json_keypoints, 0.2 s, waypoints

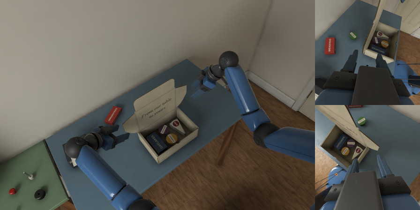R 677 -183 218, 35 42 -84, 75 -66 -2, 56. L 691 202 194, 23 -76 -61, -96 -30 0, 56. Base. Camera 165 273 1000, 55 -27 -79, -53 -84 -8
{"right": {"points": [634.7, -233.3, 318.4, 648.1, -158.0, 218.4, 705.1, -208.0, 217.2]}, "left": {"points": [662.6, 293.4, 266.8, 654.4, 190.9, 194.2, 727.0, 213.4, 194.0]}, "base": [0.0, 0.0, 0.000]}

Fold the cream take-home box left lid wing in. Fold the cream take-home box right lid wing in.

{"right": {"points": [645.7, -252.9, 323.5, 650.2, -172.8, 226.5, 714.0, -213.9, 225.3]}, "left": {"points": [662.7, 293.5, 266.7, 654.5, 191.0, 194.2, 727.1, 213.5, 193.9]}, "base": [0.0, -0.1, 0.000]}
